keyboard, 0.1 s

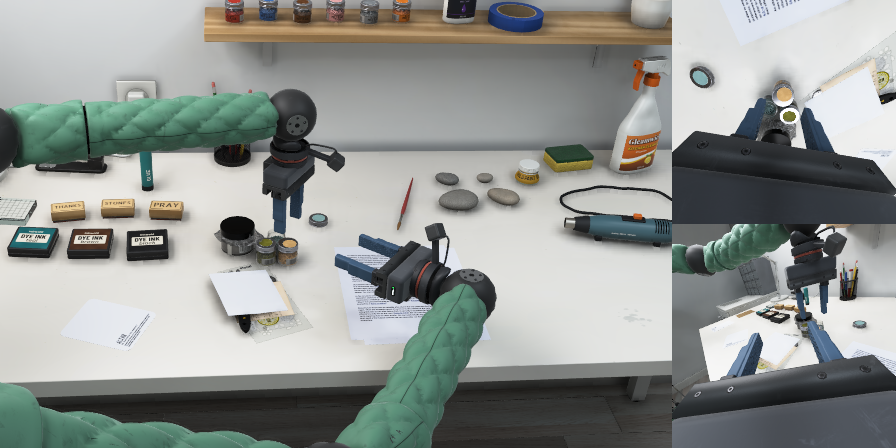R 73 866 1283, -84 0 54, 54 0 84, 64. L -43 910 1446, 0 100 -1, -44 -1 -90, 50. Camera 1754, 3 54 84, 100 -5 0

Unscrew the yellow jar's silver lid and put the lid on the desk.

L> f11
